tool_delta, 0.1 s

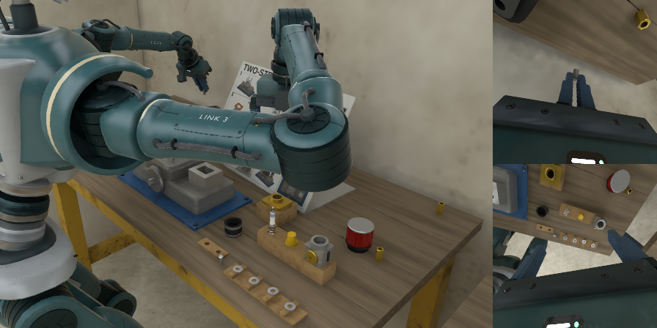R 76 357 772, -1 100 0, 96 1 -29, 110. L -153 510 1562, 28 86 43, -85 1 53, 8. Base. Camera 619, 0 46 89, 100 0 0

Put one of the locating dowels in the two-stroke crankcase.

R500500500500500500500 L490500483500500500492 B500500500
